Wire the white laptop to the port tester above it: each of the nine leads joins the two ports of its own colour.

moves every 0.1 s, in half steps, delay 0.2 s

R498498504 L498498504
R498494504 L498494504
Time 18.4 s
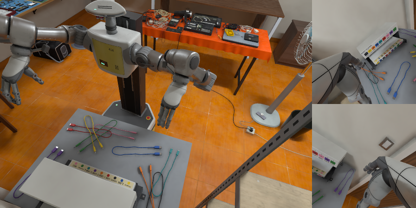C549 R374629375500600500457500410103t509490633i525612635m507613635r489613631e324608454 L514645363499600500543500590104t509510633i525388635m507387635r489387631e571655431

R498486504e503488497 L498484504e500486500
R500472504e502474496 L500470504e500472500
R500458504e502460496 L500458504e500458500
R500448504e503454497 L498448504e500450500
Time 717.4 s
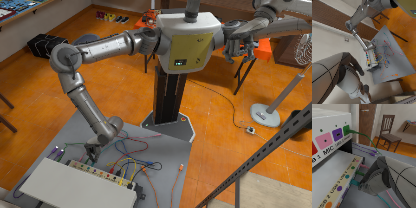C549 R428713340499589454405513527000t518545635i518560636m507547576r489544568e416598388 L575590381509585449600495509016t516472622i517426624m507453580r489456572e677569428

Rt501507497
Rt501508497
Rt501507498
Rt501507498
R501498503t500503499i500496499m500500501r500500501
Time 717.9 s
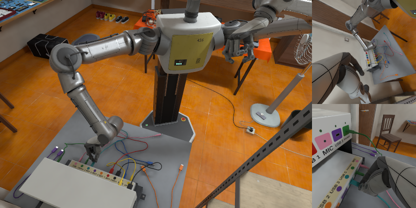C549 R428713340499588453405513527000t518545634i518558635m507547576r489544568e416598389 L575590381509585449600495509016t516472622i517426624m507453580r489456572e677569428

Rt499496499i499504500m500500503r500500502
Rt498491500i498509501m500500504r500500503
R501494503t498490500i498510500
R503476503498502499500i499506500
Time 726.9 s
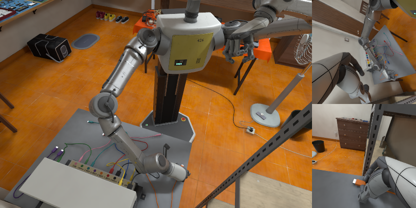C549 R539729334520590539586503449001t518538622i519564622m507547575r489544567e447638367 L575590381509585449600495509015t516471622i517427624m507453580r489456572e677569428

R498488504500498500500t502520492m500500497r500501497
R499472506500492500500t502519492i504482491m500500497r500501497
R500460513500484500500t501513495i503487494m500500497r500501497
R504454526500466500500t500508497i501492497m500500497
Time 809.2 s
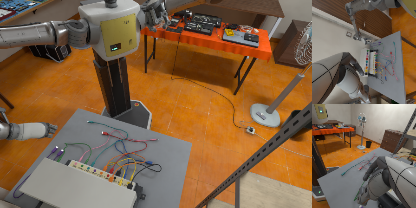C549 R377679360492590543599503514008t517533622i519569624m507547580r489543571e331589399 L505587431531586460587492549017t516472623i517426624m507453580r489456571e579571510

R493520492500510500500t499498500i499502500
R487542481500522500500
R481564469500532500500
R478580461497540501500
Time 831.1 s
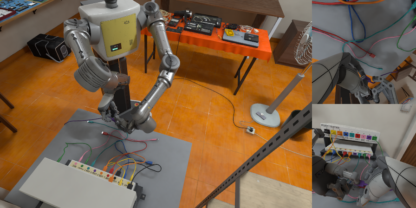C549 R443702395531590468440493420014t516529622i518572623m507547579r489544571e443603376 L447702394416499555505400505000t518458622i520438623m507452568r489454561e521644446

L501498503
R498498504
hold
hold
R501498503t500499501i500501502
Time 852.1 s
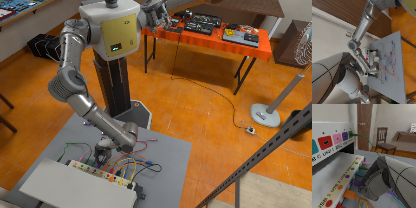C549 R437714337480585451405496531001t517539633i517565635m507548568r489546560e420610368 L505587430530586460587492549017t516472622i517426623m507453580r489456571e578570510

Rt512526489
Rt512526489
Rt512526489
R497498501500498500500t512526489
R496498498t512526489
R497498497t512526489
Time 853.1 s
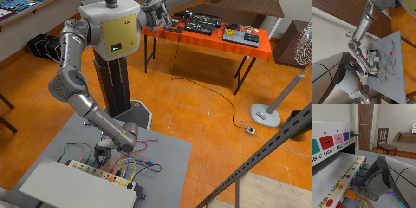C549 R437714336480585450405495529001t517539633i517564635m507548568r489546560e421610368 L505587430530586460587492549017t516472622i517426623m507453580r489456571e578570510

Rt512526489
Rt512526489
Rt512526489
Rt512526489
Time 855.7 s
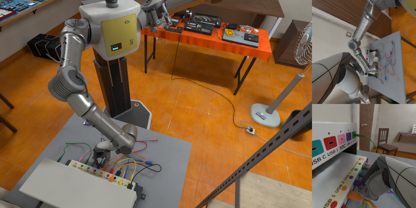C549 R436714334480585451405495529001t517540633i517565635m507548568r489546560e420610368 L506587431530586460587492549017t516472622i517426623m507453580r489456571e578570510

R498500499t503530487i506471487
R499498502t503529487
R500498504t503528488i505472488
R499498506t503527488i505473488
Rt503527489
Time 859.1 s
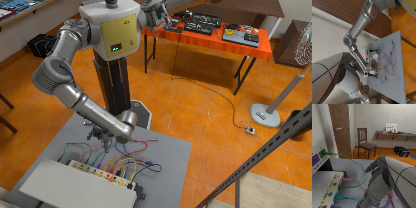C549 R432698353468585459419497558073t509490633i516612634m507547580r489544571e412599367 L505587430530586460587492549017t516472622i517426623m507453580r489456571e578570510

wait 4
R487488542501526498500t501504501i500494501
R476482581501552494500t501508501i500490501
R467492595501564494500t502510501i500489501
R464508587501566494500t502510500i500490500
R465516581501568494500t502509499i500490497e439514498
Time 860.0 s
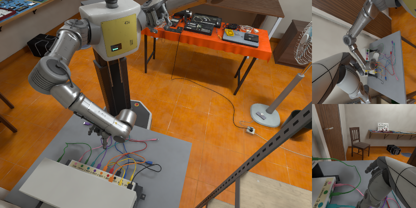C549 R429696361463586465430498571066t509494634i517605635m507547580r489544571e407598367 L506587430530586460587492549017t516472622i517426623m507453580r489456571e578570510

R466520579501568494500t502509496i500490493e431512501
R465520581501568494500t502509493i499490491e419516505
R463520580499566493500t503510491i500491492
R462524577496566494500t502510492i500491495
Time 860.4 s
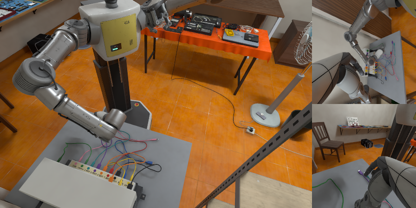C549 R422699378455588484469501595045t512508633i517591632m507547580r489544571e394600366 L505587430530586460587492549017t516472622i517426623m507453580r489456571e578570510

R464532574498564495500t502510495i501490498
R473548558500550496500t501508498i501490499
R482562540499534497500i501495500
R491560520499518497500t501504500i501496500
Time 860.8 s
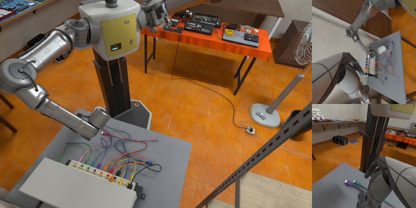C549 R415704394455589503514504599025t515521623i517578624m507547580r489544571e376603369 L505587430530586460587492549017t516472622i517426623m507453580r489456571e578570510

R498546508t500504500i500498500
R501524503
Ri500498499
Rt500507498i501492497m500500498r500500499
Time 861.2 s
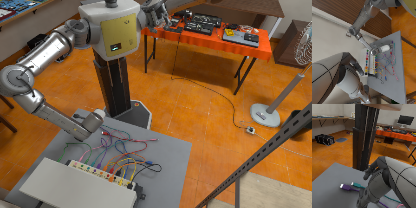C549 R412716400457590510530503595016t516527622i518571624m507547580r489544571e372610370 L505587430530586460587492549017t516472622i517426623m507453580r489456571e578570510

Rt500501500i500499500m500499500r500500501
R498500504t500501500i499502501m500500501r500500501
R484506506m500500501
R465514510500498500500
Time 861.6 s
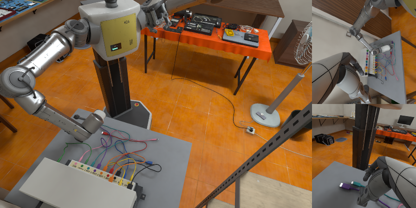C549 R412717400458590510530503595009t517532622i518567622m507547579r489544571e372611370 L505587430530586460587492549017t516472622i517426623m507453580r489456571e578570510

R445524514i500501500
R437532517500498500500
R452536513
R477536507
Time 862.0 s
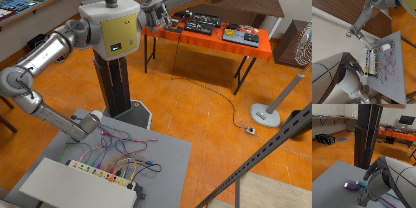C549 R406720401457590510529503596012t516531622i518571624m507547580r489544572e368612371 L505587430530586460587492549017t516472622i517426623m507453580r489456571e578570510

R497528501e520520494
R509518500e523516493
R509508500
hold
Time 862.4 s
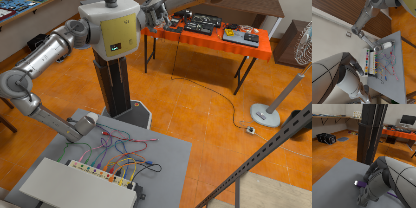C549 R400728403457590510528503596012t516531622i518571623m507547580r489544572e367616372 L505587430531586460587492549017t516472622i517426623m507453580r489456571e578570510

hold
R501502503i499501502
Rt500501501 Lt500499500i500501500
Rt501504500i500497501 Lt500497499i500503499
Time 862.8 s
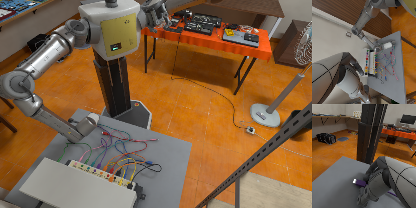C549 R400728402457590510528503596011t517531622i518570622m507547580r489544572e368617371 L505587430530586460587492549017t516472622i517426623m507453580r489456571e578570510

Rt501504500i500497501 Lt500499500i500501500
Rt501504500i500496501
Rt501504501i500496501
R500502500i500496501
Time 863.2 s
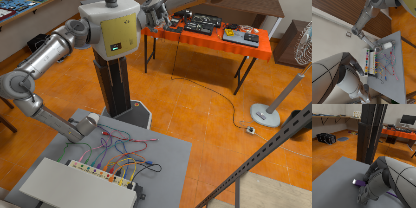C549 R401728403457590510528503596006t517534622i519567623m507547580r489544572e368617371 L505587430530586460587492549014t516471622i518427623m507453580r489456571e578570510

Rt500503499i500498499r500500499
Rt501510496i502490495m500500497r500500497
Rt501518493i503483491
Rt501519492i503482490m500500496r500500497
Rt502520493m500500497r500500497
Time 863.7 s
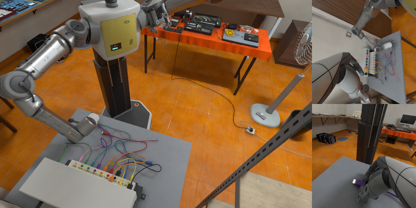C549 R401729402457590510528503596003t517537622i519564623m507547579r489544570e368617371 L505587430530586460587492549015t516471622i518427623m507453580r489456571e578570510

Rt501519493i501482491m500500497r500500497
Rt502519493m500500497r500500497
Rt502519492m500500497r500501497
Rt502519492i498482490m500500497r500501497
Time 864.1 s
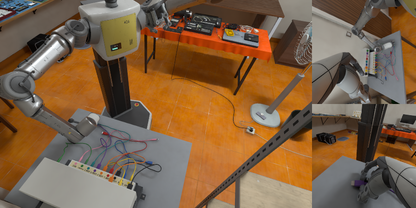C549 R401729402457590509528503596001t518538621i527563622m507547575r489544566e368617371 L505587430530586460587492549015t516471622i518427623m507453580r489456571e578570510

R500494504
R500484504500498500500t503519493m500500497r500501498
R502464505499492502500t503517494i498484491r500501498
R506444505499484502500t503511496i497489494m500501497r500501498
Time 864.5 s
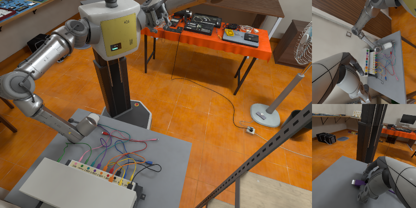C549 R401729402457590509528503596001t518538621i524563623m507547571r489545563e368617371 L505587430530586460587492549015t516471622i518427623m507453580r489456571e578570510

R513422510500466500500t503509497i500492496r500501498
R519408515500448500500t503512496i502490496m500502499
R526414516499436502500t503514495i502488494m500501500r500501500
R529430513501432503500t503516494i502486493
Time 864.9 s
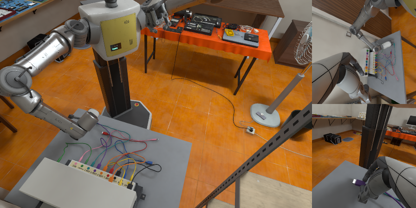C549 R402718403457590504516504599002t517537622i519564623m507548568r489546560e369610371 L505587430531586460587492549015t516471622i518427623m507453580r489456571e578570510

R533456511501432503500t503518493i503484491e597478481
R536474508501432503500t504519492i504482490 L499502502499498502500
R536486508501430503500 L494516493506490505500
R537488506499432502500 L488536479517478510500
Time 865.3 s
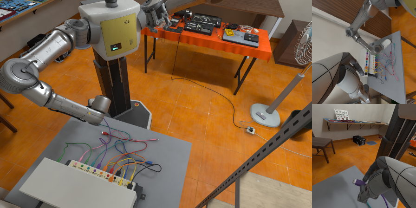C549 R408704404460590484470504595002t518538622i519564623m507549568r489547560e382602368 L505587430531586460587492549015t516471622i518427623m507453580r489456571e578570510

R536492508499432502500t503517493i503484491 L478566461532462517500
R535492505500432500500t503515494i503486493 L470592445542446524500
R534494502500432500500t503513495i503488494 L468610435549438527500
R534492502500432500500t503511496i502490495e598492516 L467618432553434529500
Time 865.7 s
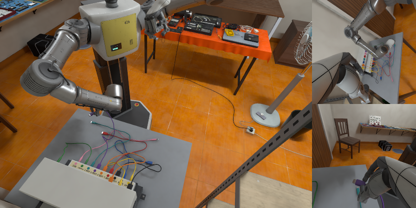C549 R416702405472590466428504570002t518538622i519564623m507549568r489547560e404602366 L503595426529593476579491560015t516471622i518427623m507453580r489456571e576570503

R533494500501432503500t502508498i500492497 L471622434553432529500
R534494498500432504500t502509497i500491496 L472622437553432529500
R534498493500434504500t502508497i501492496 L474624437553432529500e466566421
R534500487498436505500t503509497i502491496 L474626437553434529500e468574430
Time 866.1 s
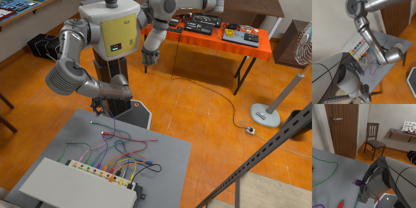C549 R424701404491590457404503527003t518537622i519564623m507549568r489547560e424601369 L496619414510597523548475584015t516471622i518427623m507453580r489456571e569577482

R533504485498436505500t502508497i501492496 L474628437552438526500
R535502485498434505500t503510496i502490495 L471630438551444523500
R535502485498436505500t503512495i502488494 L468628441553452520500
R533502485498436505500t503515494i503486493e552490530 L466630445553458520500
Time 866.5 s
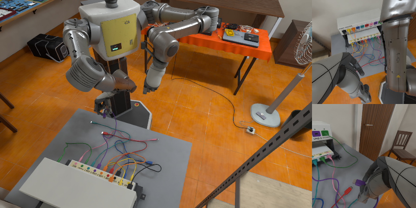C549 R432701401508590457402499480003t517537622i519564623m507549568r489547560e438601374 L489644402474579555516447584015t516471622i518427623m507453580r489456571e562591467

R532504482496436505500t503516494i503485492 L456628451551462519500
R532502484496438505500t503518493i503483491 L448628461552464517500
R525500489497452503500t503519492i503482490 L435624474552464517500
R516500494497468503500 L424620489552462517500
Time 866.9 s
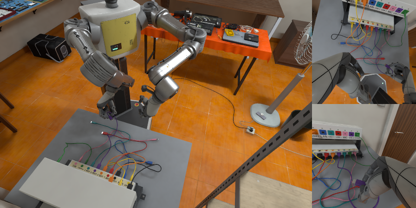C549 R440702398524590463422495438002t518537622i519564623m507549568r489547560e449599380 L481670390446549568502420560015t516471622i518427623m507453580r489456571e548612453

R507500499497484501500t503517493i503484491 L417606504550464516500e398592478
Rt503511496i501489495m500500499 L419590513544468514500e409578487
Rt502508498i501492497 L435562517533476511500e435558497
Rt502508498 L456536515522482506500e462538500
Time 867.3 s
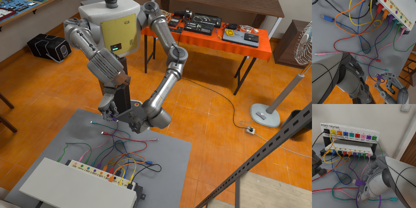C549 R444703396531590468440493420002t518538622i519564623m507549568r489547560e454598383 L465693387424515564503403526015t516471622i518427623m507453580r489456571e527634445

R501498503t502508497m500500501 L480514511510490502500
Rt502508497 L495504506
hold
hold
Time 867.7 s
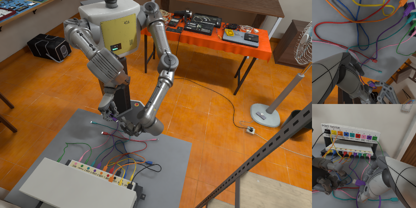C549 R444703396532589468440493420003t517537622i519564623m507549567r489547560e454598383 L455702388416500554506401508015t516471622i518427623m507453580r489456571e519642445

hold
hold
L501496507
L503496508
L503496508
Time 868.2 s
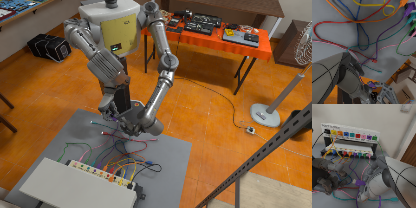C549 R444703396531589468440493420003t518537622i519564623m507549568r489547560e454598383 L455702388416500554506401509015t516471622i518427623m507453580r489456571e519642445

hold
hold
L498498505
L482500516505502498500t500496500i500503500
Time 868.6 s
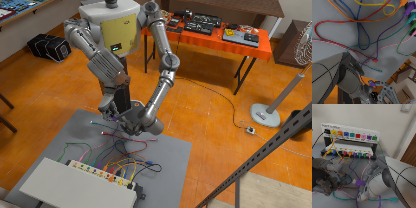C549 R444703396531589468440493420003t518537622i519564623m507549568r489547560e454598383 L455701389416500554506401509015t516471622i518427623m507453580r489456571e520642445

L466502526510504498500t501495500i501505500
L461500528507504499500
L467498524t500497499i500503499
L478498519t501491498i501509497m500500498r500500498
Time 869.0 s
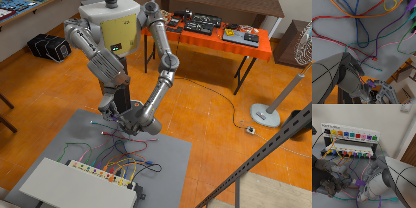C549 R444703396531589468440493420003t518537622i519564623m507549568r489547560e454598383 L452702391417499555505400505011t517468622i518430624m507453580r489456571e519643445

L487498514t500499500i500501500m500500501r500501500
L494498508t500494499i501505499m500500499r500500499
Lt499504501i499497502m500500501r500500501
hold
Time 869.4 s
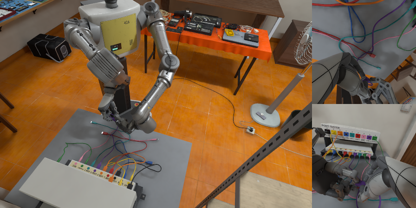C549 R444703396531589468440493420003t518537622i519564623m507549568r489547560e454598383 L447702394417498556505400504001t518462621i519436622m507453579r489457570e520644446

hold
hold
L502498505t500497500i500504500
Lt501496500i501505500
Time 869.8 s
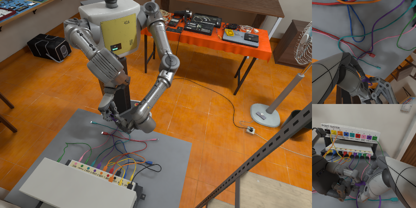C549 R444703396531589468440493420003t518537622i519564623m507549568r489547560e454598383 L446702395417498556505400504006t517465622i518433624m507453580r489457571e520644446

L502496505t501496501i501506500
Lt501496501i501506500
Lt501495500i500501499
Lt500498499i500503498
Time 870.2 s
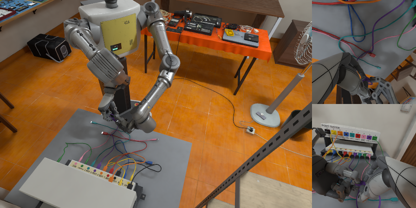C549 R444703396531589468440493420003t518537622i519564623m507549568r489547560e454598383 L447702395417498556505400504000t518462623i519438624m507453580r489457571e521644446

Lt500494497i501507496m500500499r500500498
Lt501491496i502511495m500500496r500500497
Lt501490496i502512494r500500497
Lt501490496m500500497r500500497
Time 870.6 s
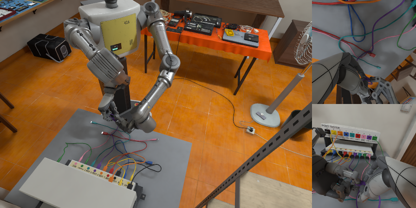C549 R444703396531589468440493420003t518537622i519564623m507549568r489547560e454598383 L447702395417498556505400504000t518460622i519439624m507453579r489457570e521644446

Rt501506498i501494497 Lt501490497i502511495m500500497r500500497
Rt500502499i500498499 Lt500490497m500500497r500500497
Rt500499500i500501500 Lt500490497m500500497r500499497
Lt500490496m500500497r500499497
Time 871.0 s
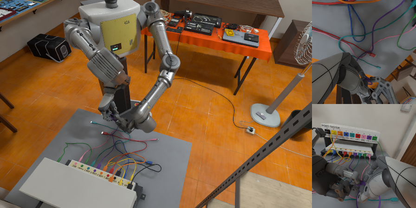C549 R444703396531589468440493420003t517537622i519564623m507549568r489547560e454598383 L447702395417498556505400504000t518459622i519439624m507453574r489456566e521644446

Rt500499500i500501500 Lt500490496m500500497r500499497
Lt500490496m500500497
Rt500497500i500503500 Lt500490496m500499497r500499498
Rt499494500i499506500m500499504r500499503 Lt500490496
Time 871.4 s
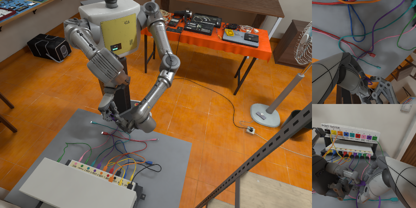C549 R444703396531589468440493420006t517535622i518566623m507549568r489547560e454598383 L447702395417498556505400504000t518459622i519439624m507453570r489455562e521644446

Rt499495500m500498507r500497506 Lt500490496m500499499r500498499
Rm500498508r500497507 Lt500490496
Rm500500506r500498507 Lt500490496
Rm500500505 Lt500490496
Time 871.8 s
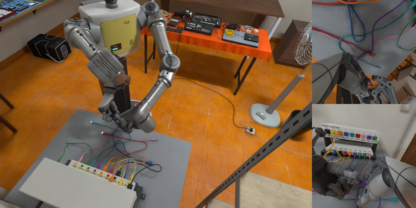C549 R444703396531589468440493420013t516530622i518572623m507547573r489545565e454598383 L447702395417498556505400504000t518459622i519439624m507452568r489454560e521644446

Rr500500503 Lt500490496
R498492505500502500500 L500498504495500502500t500490496
R494486508500504500500m500500501 L500498504490500502500t500491496
R495488506 Lt500491496
